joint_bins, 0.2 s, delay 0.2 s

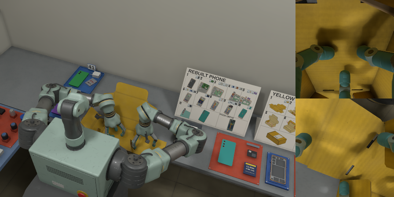R joints 71 32 -86 111 -142 109 133, 436 -120 834, 0 0 -100, -1 100 0, 104, tips 0 -60 147, 52 29 147, -53 29 147. L joints 70 28 -88 108 -135 90 84, 438 40 819, 2 -22 -98, 86 50 -10, 40, tips 0 28 145, 22 -13 145, -26 -15 147. Torso joints 361. Base. Camera -510 -423 2151, 68 21 -71, 35 -93 6

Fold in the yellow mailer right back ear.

127 122 127 125 126 128 131 213 128 128 128 129 129 128 127 128 128 128 128 128 128 128 128 128 81 128 128 128 128 128 128 128 128 128 128 128 128 128
